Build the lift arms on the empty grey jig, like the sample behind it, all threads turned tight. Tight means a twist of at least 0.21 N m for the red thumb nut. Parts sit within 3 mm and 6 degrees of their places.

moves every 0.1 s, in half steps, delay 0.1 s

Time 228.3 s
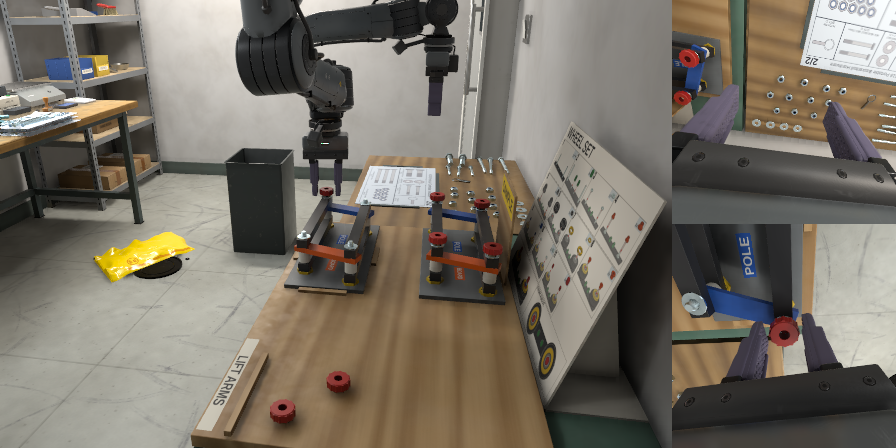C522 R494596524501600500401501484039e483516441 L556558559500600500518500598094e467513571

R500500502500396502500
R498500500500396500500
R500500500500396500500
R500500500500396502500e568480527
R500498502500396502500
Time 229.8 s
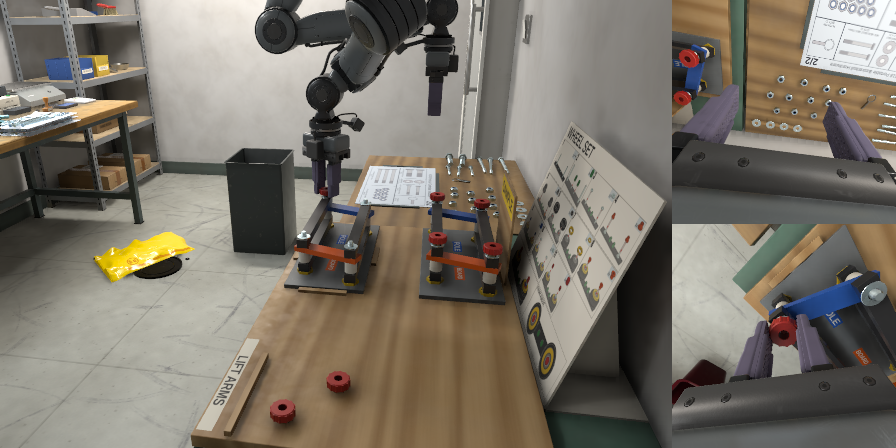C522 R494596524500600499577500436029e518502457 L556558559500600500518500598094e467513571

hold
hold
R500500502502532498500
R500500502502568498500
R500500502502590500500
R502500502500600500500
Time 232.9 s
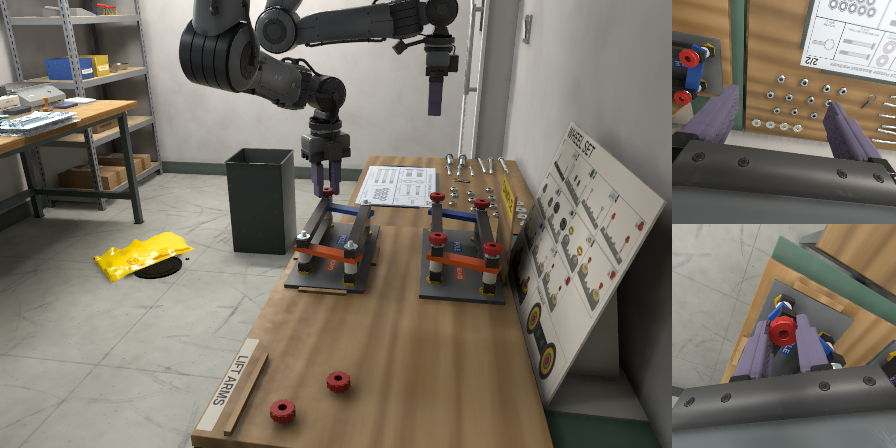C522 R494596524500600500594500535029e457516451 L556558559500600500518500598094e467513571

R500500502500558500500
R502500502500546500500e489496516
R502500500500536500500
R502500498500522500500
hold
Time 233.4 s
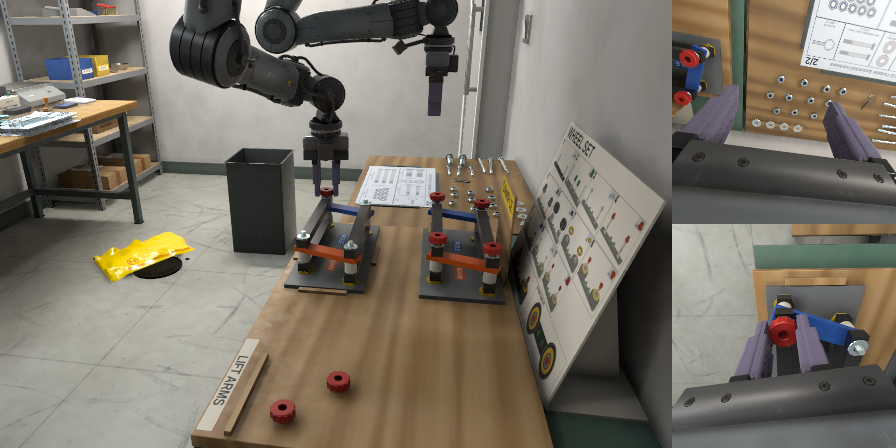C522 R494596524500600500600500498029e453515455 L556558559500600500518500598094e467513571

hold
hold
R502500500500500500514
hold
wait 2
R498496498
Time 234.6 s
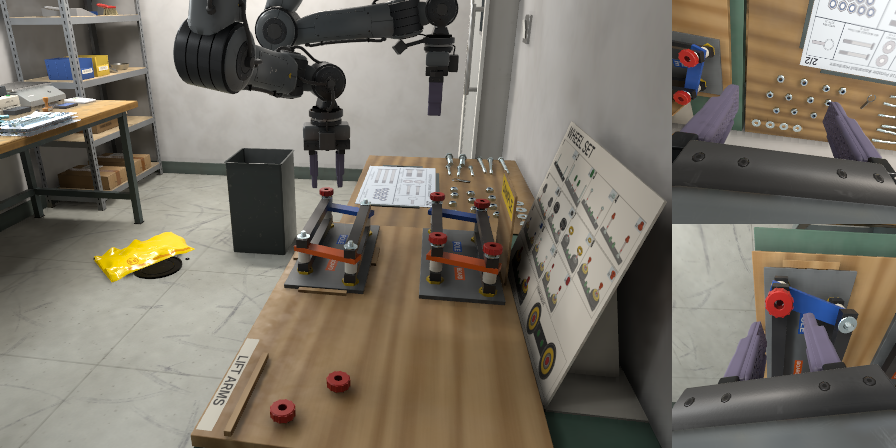C522 R494589516500600500600500509042e457516446 L556558559500600500518500598094e467513571

R503490411500462500500
R503498411500462502500
R503500411500464502500
R505500411500464500500
R503500411500462500500
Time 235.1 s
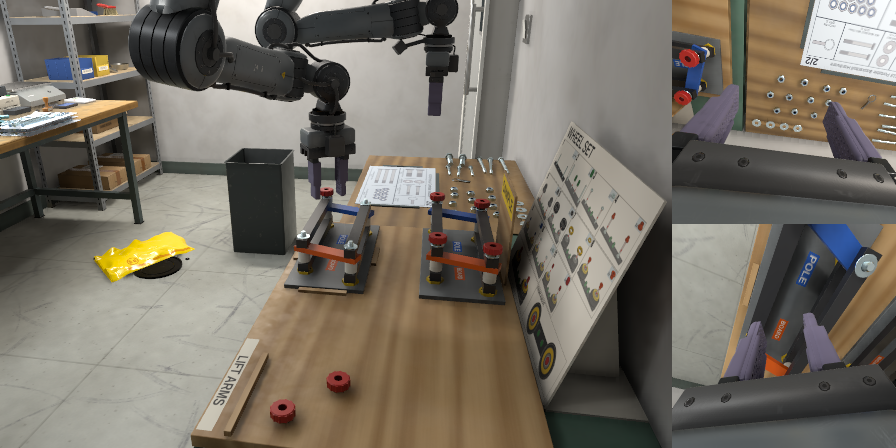C522 R495586492500600500590500543042e450512424 L556558559500600500518500598094e467513571

R503500411500462500500
R504502413500464498500
R504504413500464498500
R505506411500464500500
R507508412498464500500e445472524
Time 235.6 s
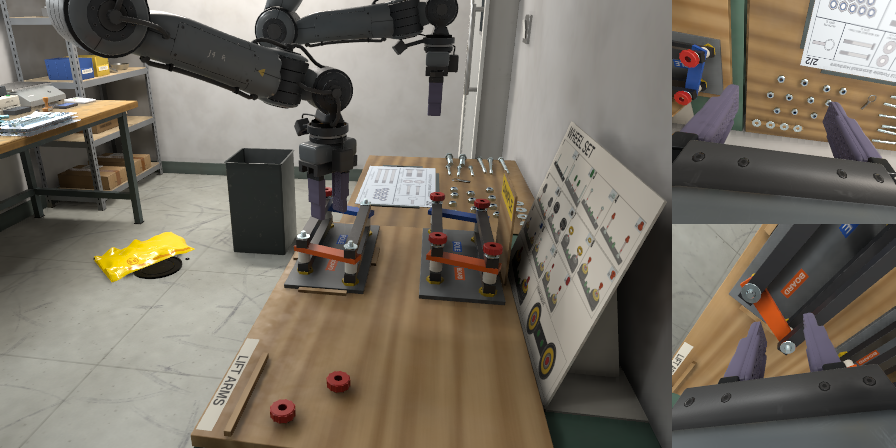C522 R496587468500600500569500572042e429501419 L556558559500600500518500598094e467513571

R505510409498464500500e458478527
R507512408500464500500e469486535
R503516409500462500500e481496537
R503518411500462500500
R503518411500464500500
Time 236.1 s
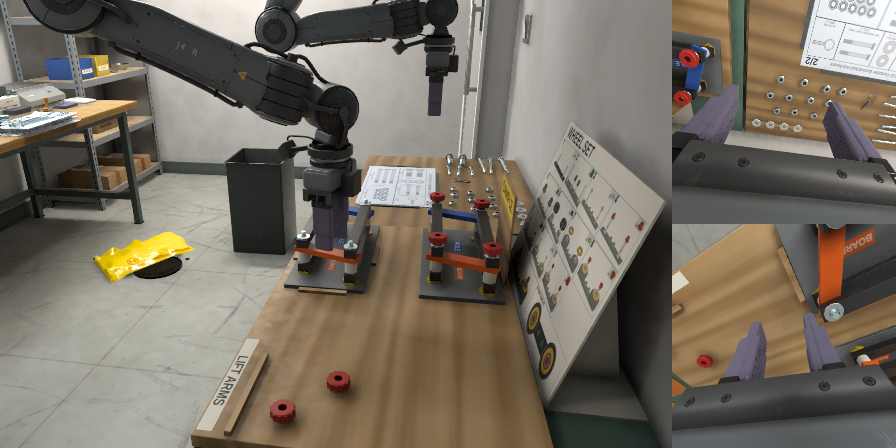C522 R497590443500600500540500592042e418496428 L556558559500600500518500598094e467513571

R505520411498464500500
R505524411498462500500
R505526409500462500500
R505528411500464500500
R505528411500464500500
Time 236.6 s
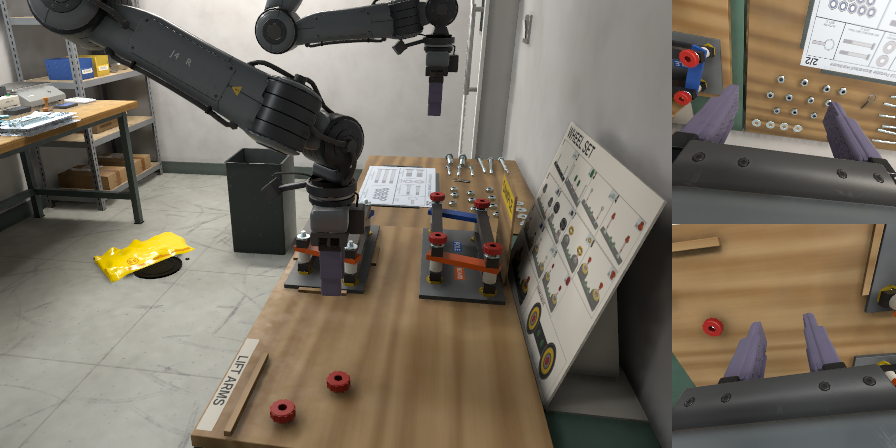C522 R498597419500600500506500600042e422498424 L556558559500600500518500598094e467513571

R505528411500464500500
R504526413500464500500
R504526417500464502500
R503522431500472500500
R503514450500480500500
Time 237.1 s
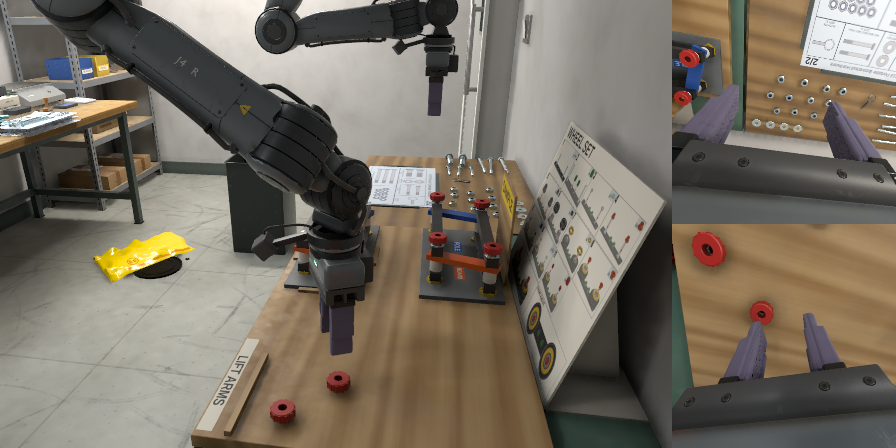C522 R499605394500600500470500595042e433497405 L556558558500600500518500598094e467513571

R501508476
hold
R498502502500500500500
R498500502
R500502500
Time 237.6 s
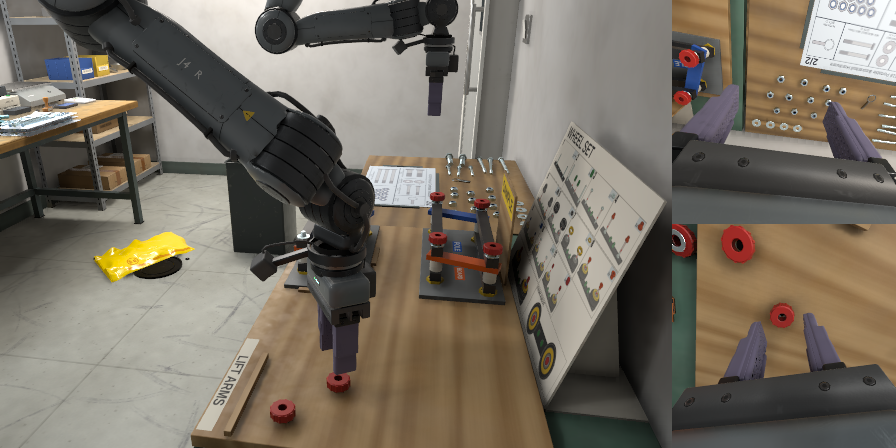C522 R499606390500600500466500594042e435496403 L556558559500600500518500598094e467513571

R500520498
R500540498
R502546500
R500540500
R500522498
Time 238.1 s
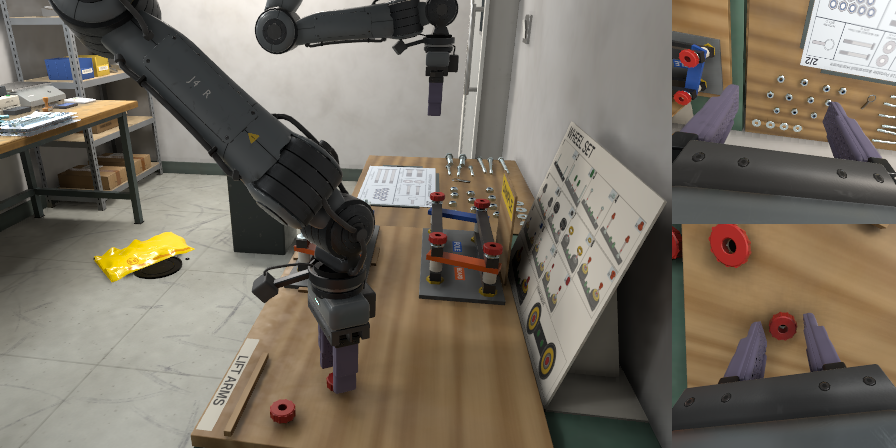C522 R500614390500600500466500594042e438499404 L556558559500600500518500598094e467513571

hold
R500500500
R500500502498500500478
hold
R500502500
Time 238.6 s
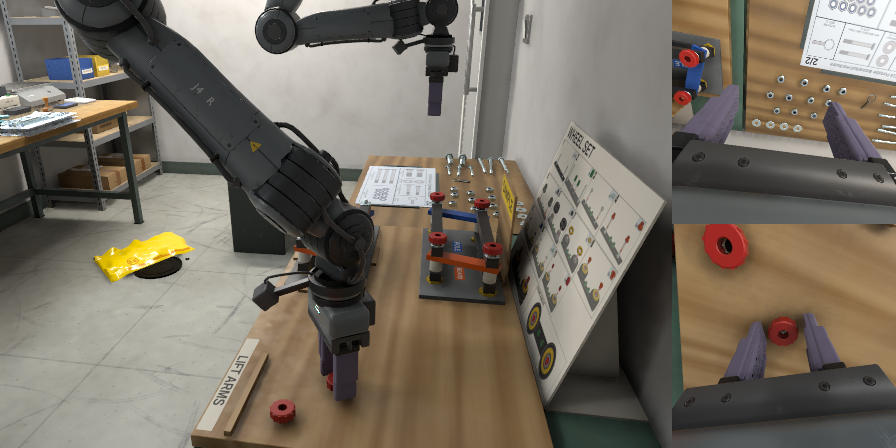C522 R499616390500600499466501594042e439500404 L556558559500600500518500598094e467513571

hold
hold
hold
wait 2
R500474500
R500446502500498500500
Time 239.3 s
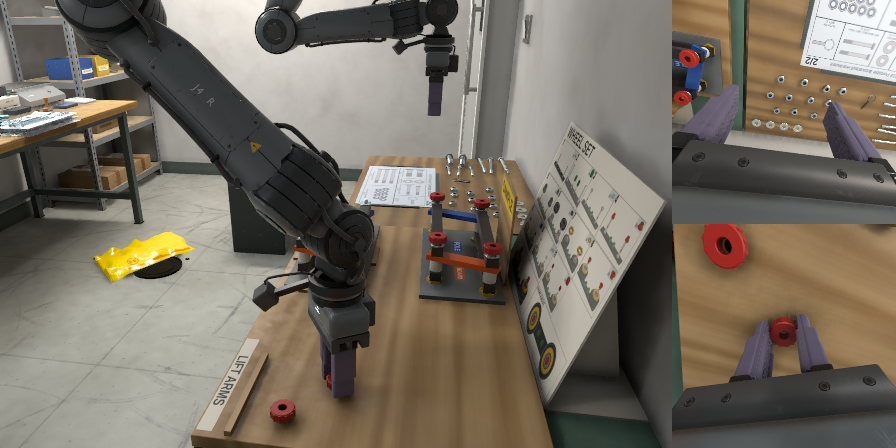C522 R499616390500600499466501594029e439500404 L556558559500600500518500598094e467513571

R500422512500494500500
R503408527502488500500
R505414550502480500500
R507428571500472500500
R508450585500466500500
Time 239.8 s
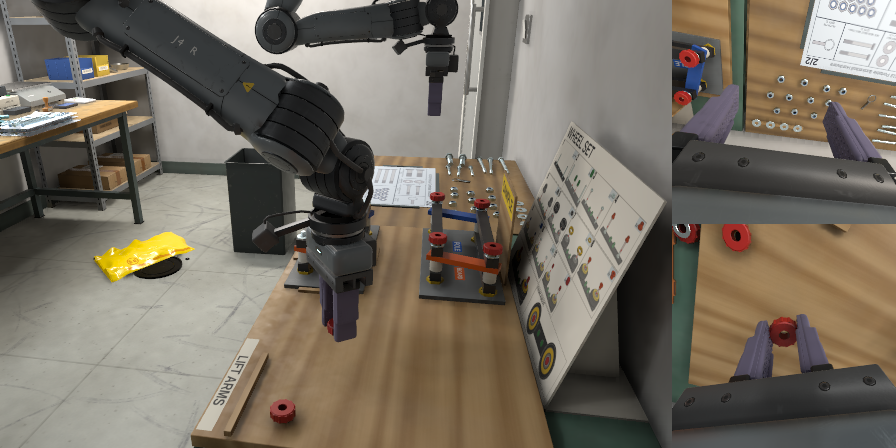C522 R500596396500600499457501590029e430493402 L556558558500600500518500598094e467513571

R509472591502464500500
R509488593502462500500
R511496594500462500500
R509500593500464500500
R509500591500464500500
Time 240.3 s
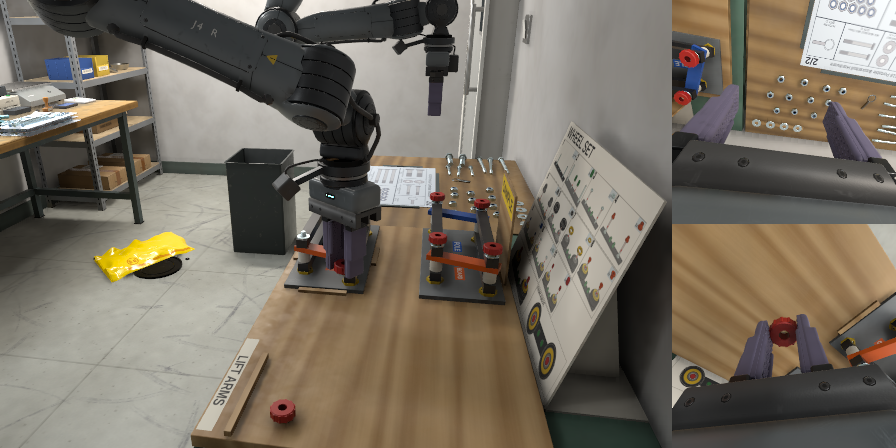C522 R503588423500600499427501569029e431494403 L556558559500600500518500598094e467513571

R509500591500462500500
R511500592500462500500
R511500594502464500500
R509500593502464500500
R509500591500462500500
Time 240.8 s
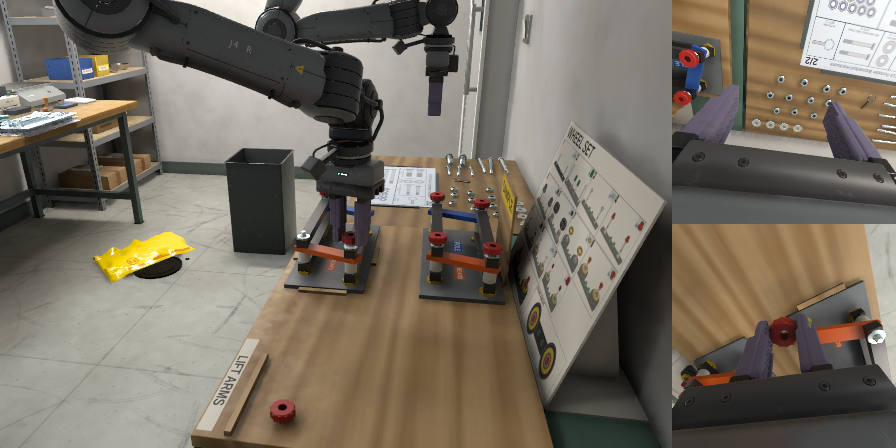C522 R505588446500600499409500542029e437499405 L556558559500600500518500598094e467513571

R509500591500462498500
R509500591500464498500
R509500589500464500500
R509500591500462502500
R509500593500462500500
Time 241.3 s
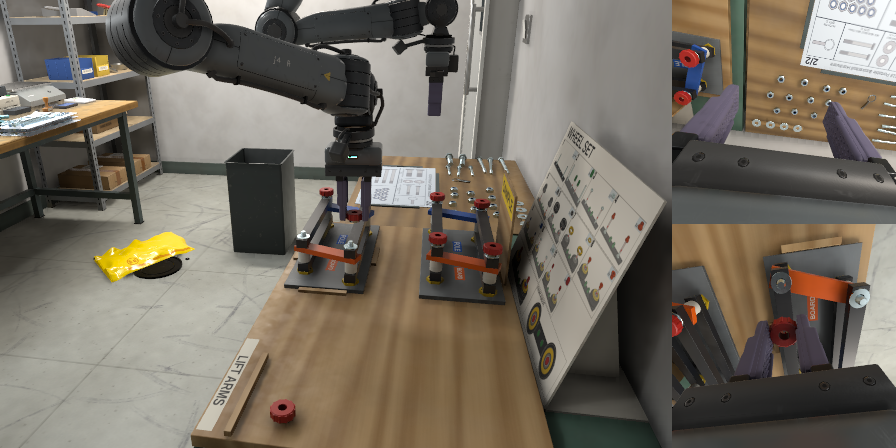C522 R508588471501600499400501508029e451507409 L556558558500600500518500598094e467513571

R509498593502464500500
R509498589502464500500
R509500593500464500500
R509500591500462500500
R511502592500462500500
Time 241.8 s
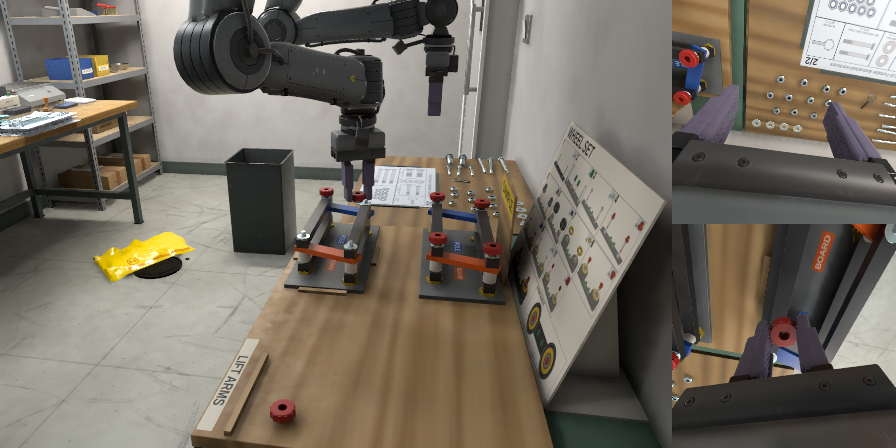C522 R510588496501600500404501472029e466514424 L556558559500600500518500598094e467513571

R508508585500466500500
R506516562500476500500
R505522538500484500500
R503516517
R501504506502498500500
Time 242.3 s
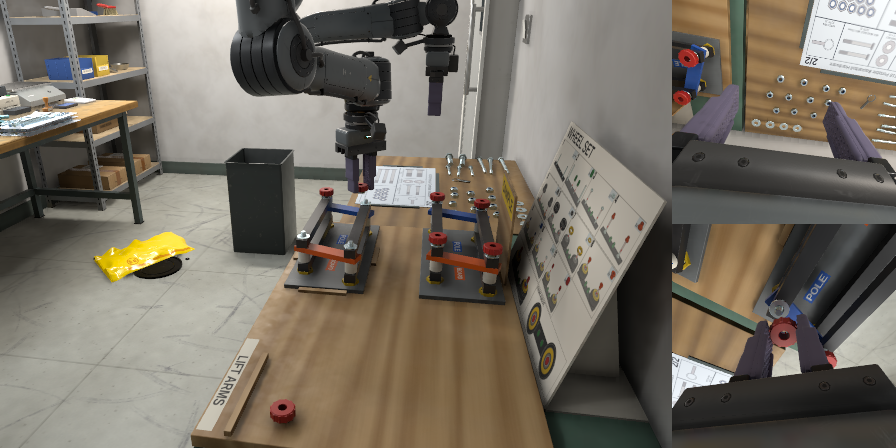C522 R512592516501600499415501447029e480517438 L556558559500600500518500598094e467513571

R498500500
hold
R500500498
R505500495
R508502489
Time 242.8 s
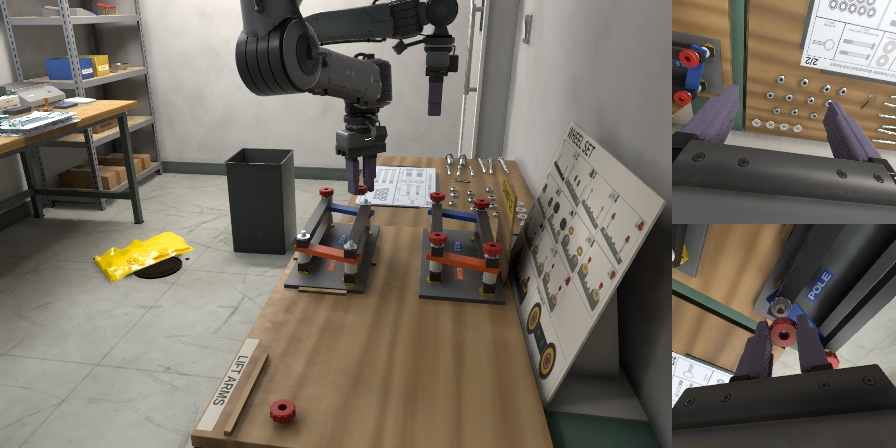C522 R512592516501600500415501447029e480517438 L556558559500600500518500598094e467513571

R509502485500500502500
R507502487
R504502491
R503502494
R503506496
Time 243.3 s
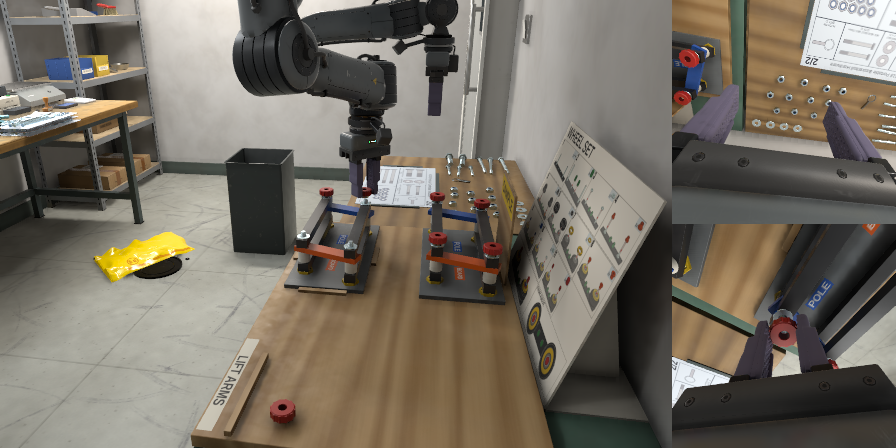C522 R514593513500600500415500447029e480517437 L556558559500600500518500598094e467513571

R502510498
R500510500
R500508500500506500500
R500504500500534500500
R498502500500566500500
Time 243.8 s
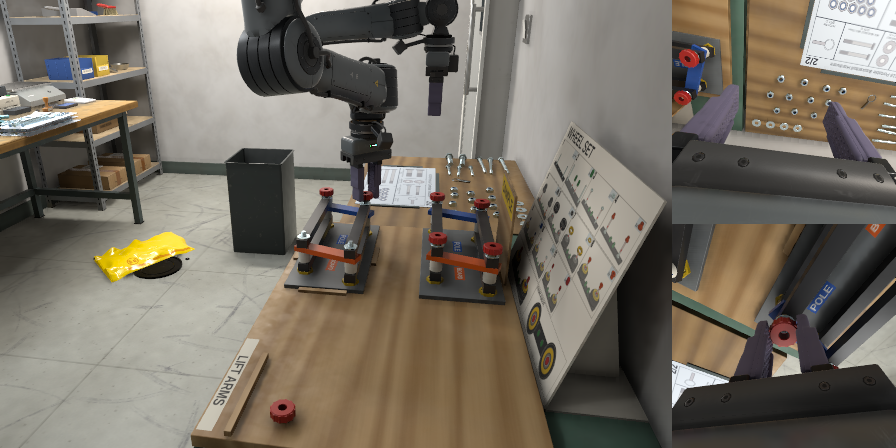C522 R515595513500600500415500448029e481516437 L556558559500600500518500598094e467513571

R498502500500588500500
R498502500500602500500
R498502500500610500500
R498502500500610500500
R498502500500610500500
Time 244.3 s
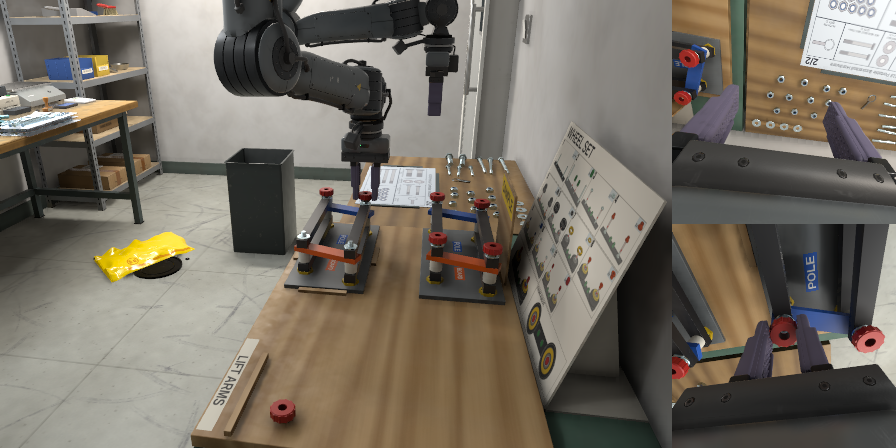C522 R514595513500600500404500527029e472517437 L556558559500600500518500598094e467513571

R498502500500610500500
R498502500500610500500
R498502502500610500500
R500502502500610500500
R500502502500610500500
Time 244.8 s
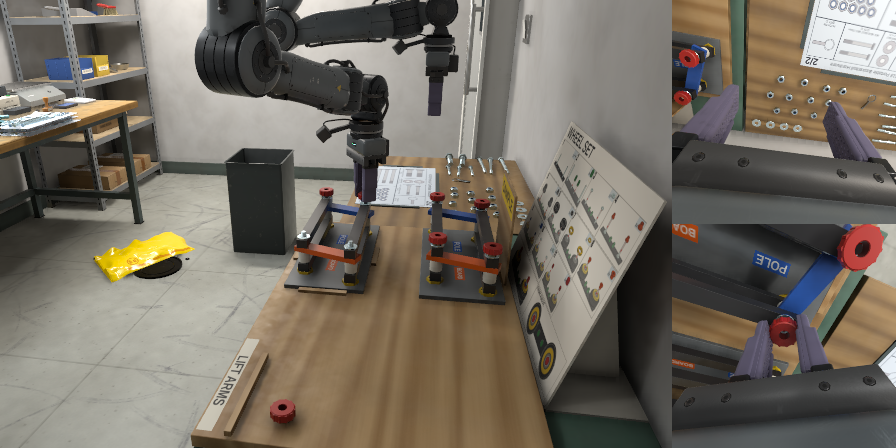C522 R514595513500600500474500597029e466517440 L556558559500600500518500598094e467513571

R500502500500610498500
R500502500500608498500
R500502500500608500500
R500502500500610500500
R500502500500610500500
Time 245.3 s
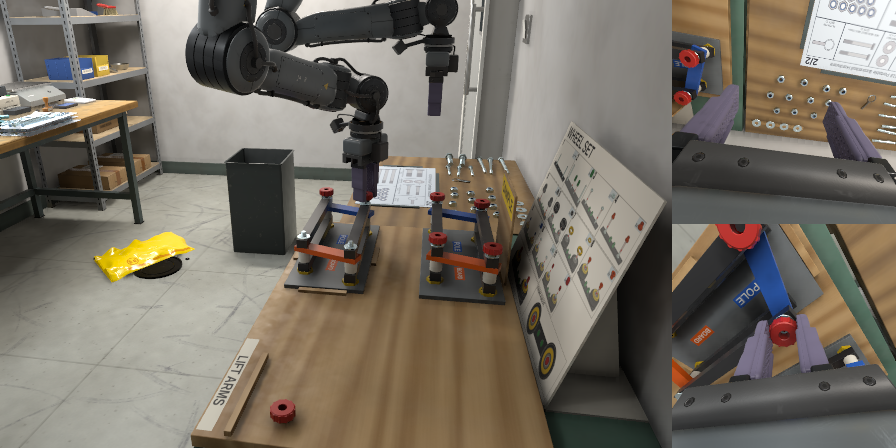C522 R514595513500600500570500572029e460517448 L556558559500600500518500598094e467513571

R500502500500608500500
R500502500500608500500e475486558
R500502500498602500510
R500502500498576500500
R500502500500540500500e493494517
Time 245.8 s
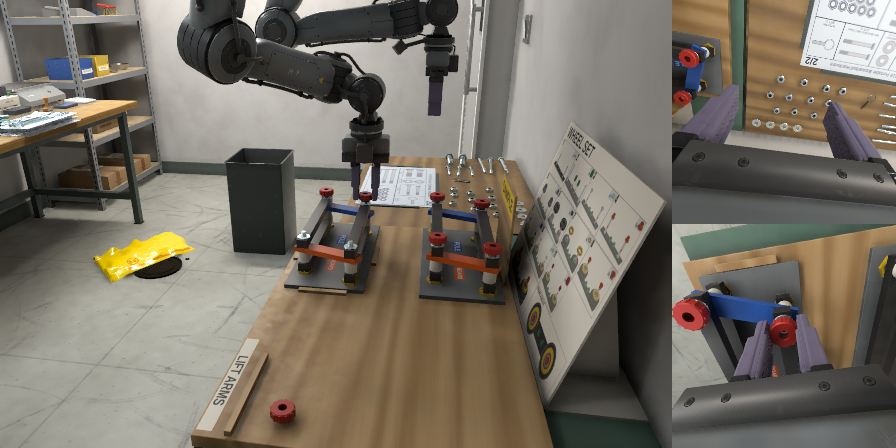C522 R514595513500600500598500478029e454513464 L556558559500600500518500598094e467513571

R500502500500486500500
R500498498500440500500
R500498500500410500500
R500500500500398500500e526514436
R502500500502392500500
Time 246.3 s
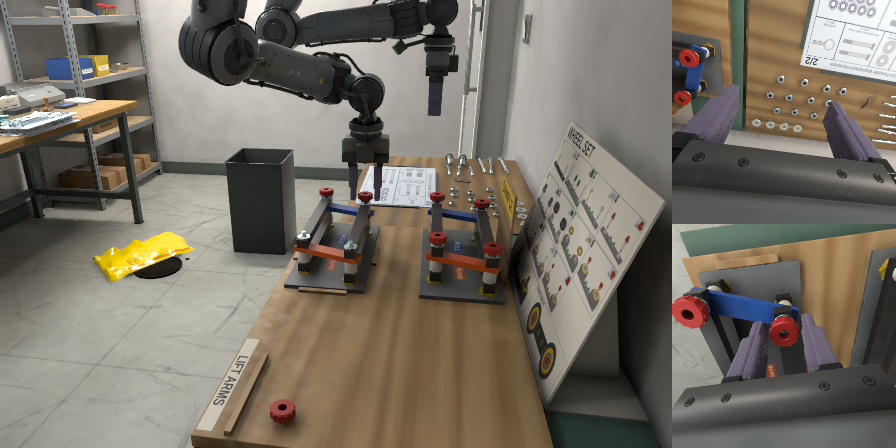C522 R514595513500600499600500500039e456515459 L556558559500600500518500598094e467513571

R502500498502392500500
R500500500500392500500
R498500500500394500500
R500500500500394502500
R500500502502394502500
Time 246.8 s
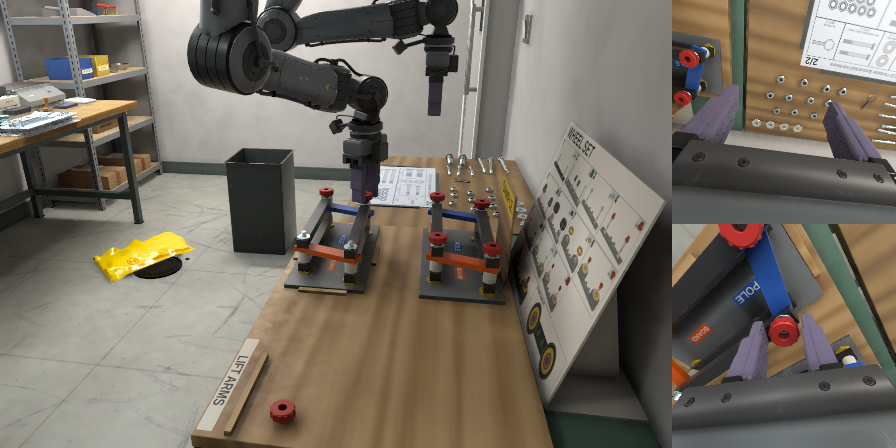C522 R514595513501600499552500586039e462517445 L556558559500600500518500598094e467513571

R502500502502394500500
R500500500500394500500
R500500498500394502500
R500498500500394502500
R500500502500394500500
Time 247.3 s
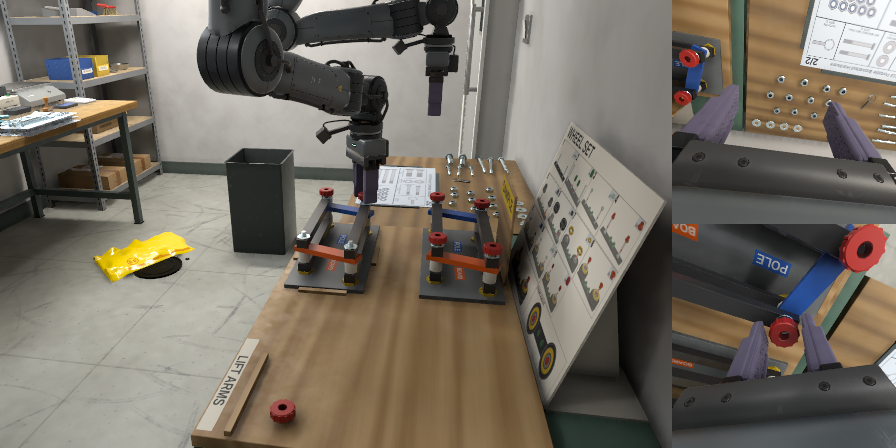C522 R514595513500600499454501589039e467517439 L556558559500600500518500598094e467513571

R500500500500394500500
R500500500500392502500
R500500500500394502500
R500500502502394502500
R500500500500394502500
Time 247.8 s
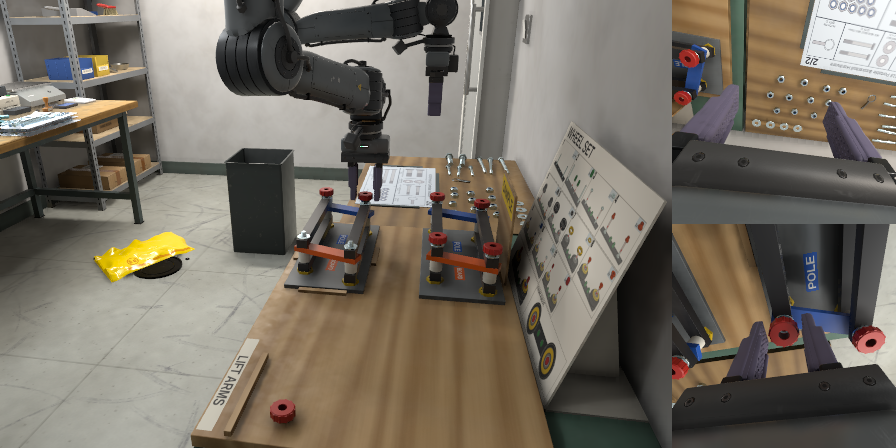C522 R514595513501600499400501507039e475517437 L556558559500600500518500598094e467513571

R500500500500394500500
R500500500500394500500
R500500500500392502500
R500500502500392502500
R500500502500394502500
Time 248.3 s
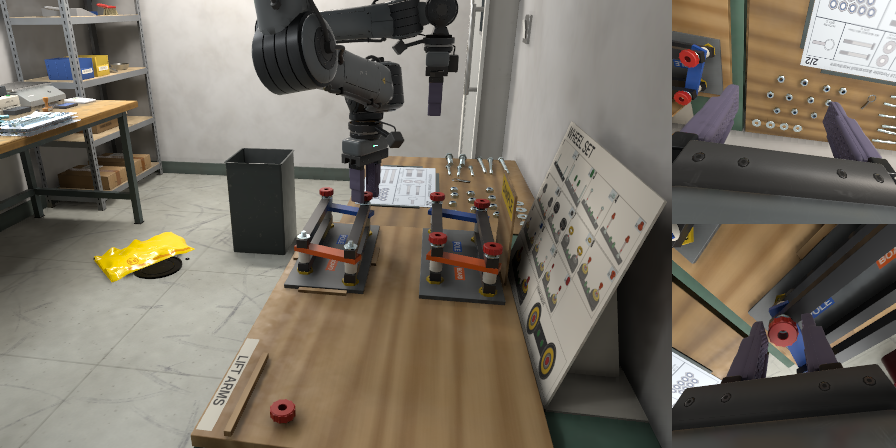C522 R514595513500600500451500413039e491514437 L556558559500600500518500598094e467513571

R500500500500396502500
R500500500500394500500
R500500500500400500482
R500500498500426502500
R500500500500456502500
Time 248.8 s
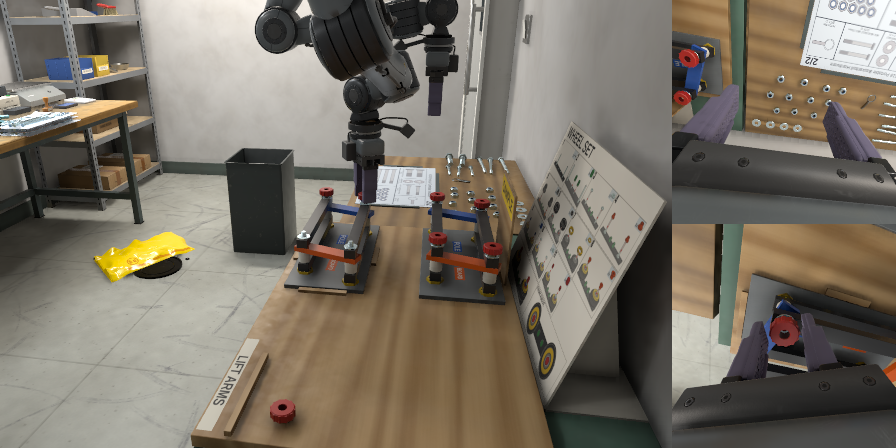C522 R514595513501600500538499407039e507509438 L556558559500600500518500598094e467513571

R498500500500480500500
hold
hold
hold
R500500500500500502490
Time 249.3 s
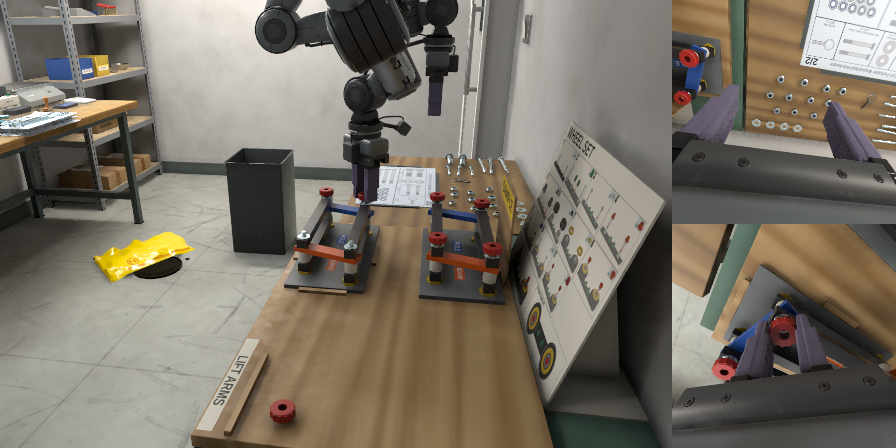C522 R514595513501600499556499417028e510507438 L556558559500600500518500598094e467513571

hold
hold
R498500502500534500500
R500500502502570500500
R498500502502592500500
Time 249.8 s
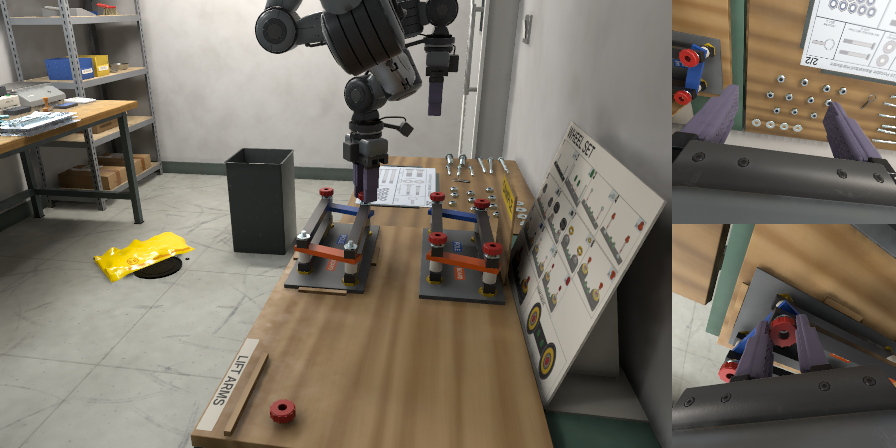C522 R514595513500600499540499409028e509508439 L556558559500600500518500598094e467513571

R500500502502602500500
R500500502500606500500
R500500502500606500500
R500500500500608498500
R500500500502608498500
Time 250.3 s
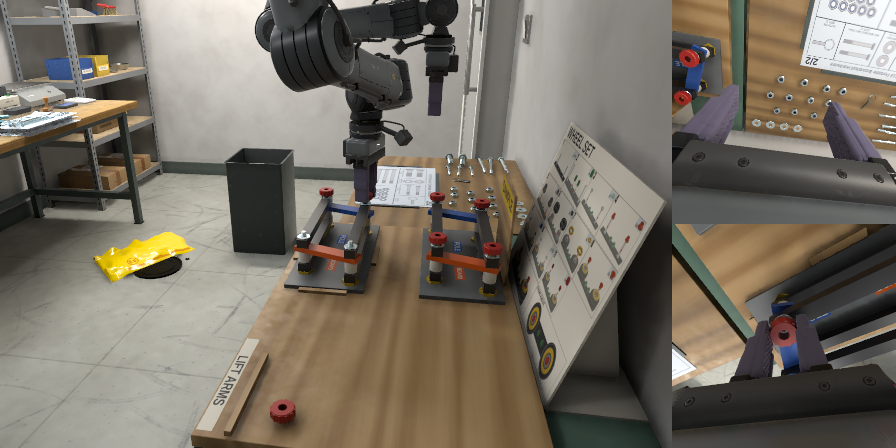C522 R514595513500600499439499421028e488515437 L556558559500600500518500598094e467513571

R500500500502606498500
R500500500500606500500
R500500500500608500500
R500500500500608500500
R500500500500606500500
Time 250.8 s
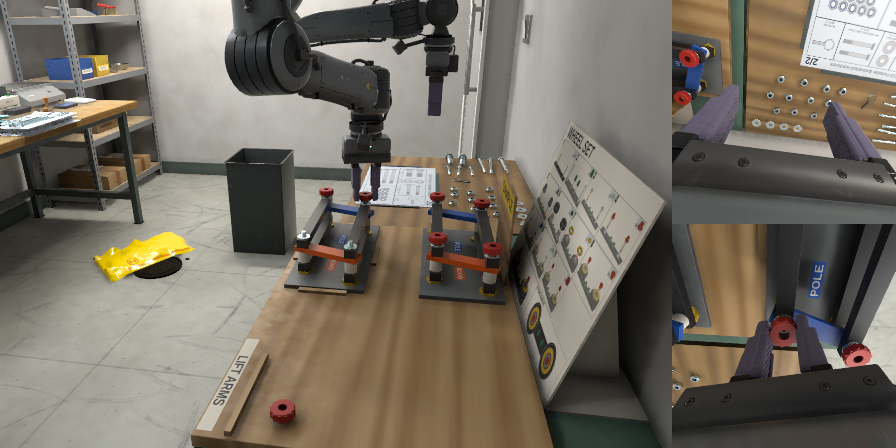C522 R514595513500600500400500501028e477517437 L556558559500600500518500598094e467513571

R500500500500606500500
R500500500500606500500
R500500500498606500500
R498500500498606500500
R498500498500606500500
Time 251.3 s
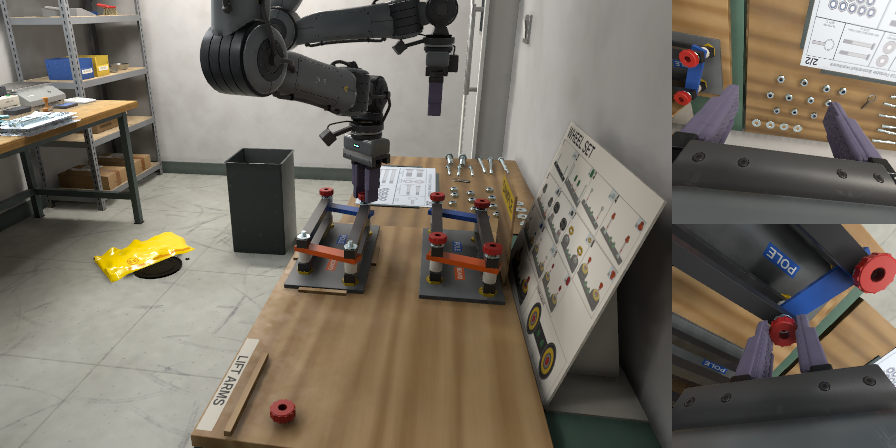C522 R514595513500600500449500586028e468517439 L556558559500600500518500598094e467513571

R498500498500608500500
R500500500498608500500
R500500500498606500500
R500500500500606500500
R498500500500606500500
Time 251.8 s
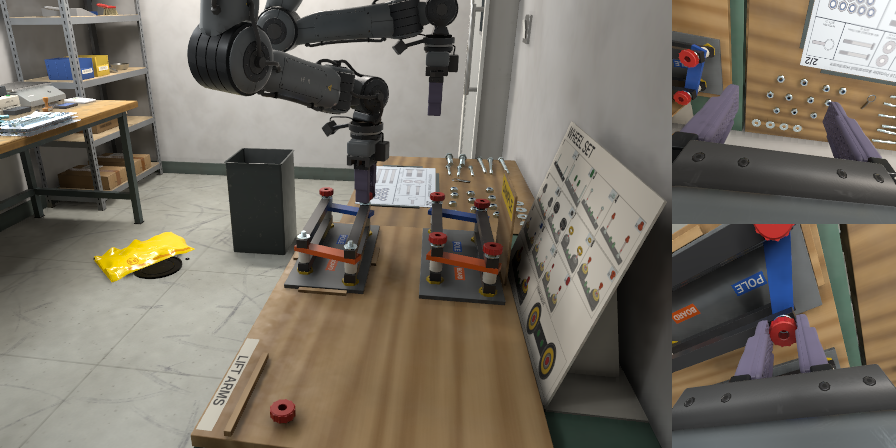C522 R514595513501600500555499583028e461517446 L556558559500600500518500598094e467513571

R498500500500606502500
R500500500500606502500
R498500500500608502500e482492550
R498500500500606500500
R498500500500600500511
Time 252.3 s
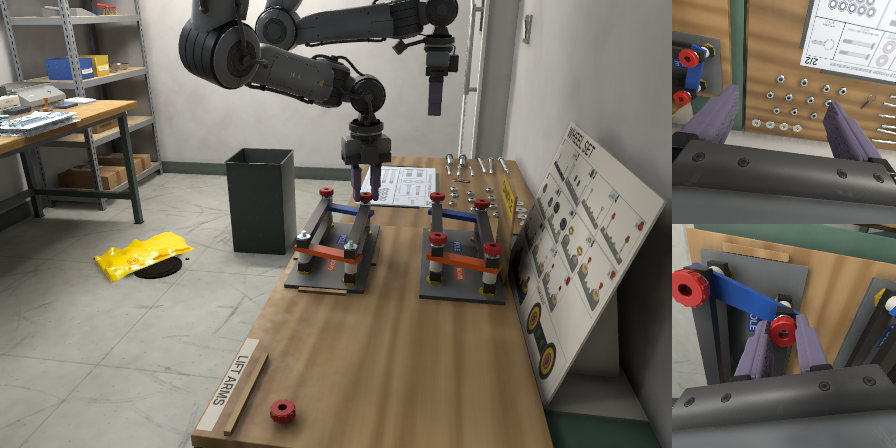C522 R514595513501600500600499506028e456515456 L556558559500600500518500598094e467513571

R498500500498574502500
R498500500500538502500
R498500500500486502500
R500500500500440502500e522514459
R504500501500412500500
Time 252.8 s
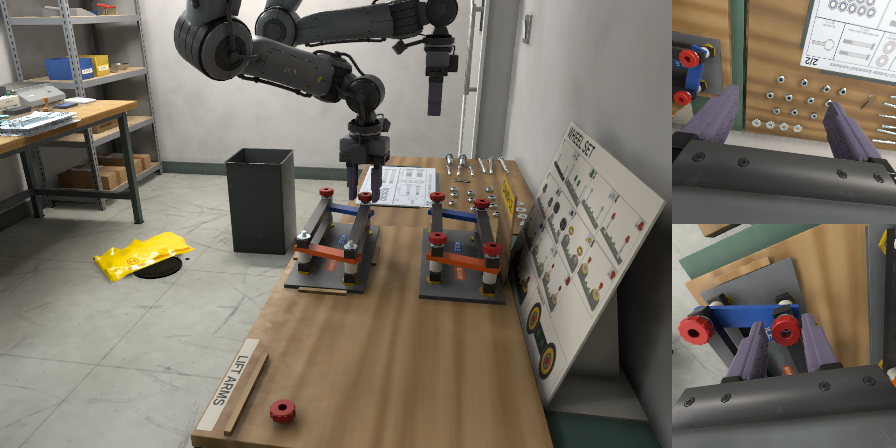C522 R514595513500600500598500482039e454514462 L556558559500600500518500598094e467513571

R502500500500398500500
R500500500500392500500
R500500500500392500500
R500500500500394502500
R500498502502394502500
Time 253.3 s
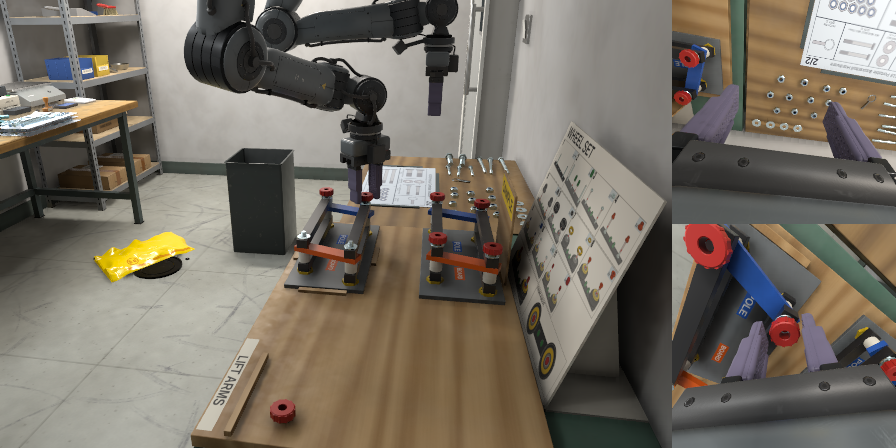C522 R514595513501600499576500566039e460516450 L556558559500600500518500598094e467513571

R502498500502394500500
R500500500500396500500
R500500500500396500500
R500500502500394502500
R500500500500394502500
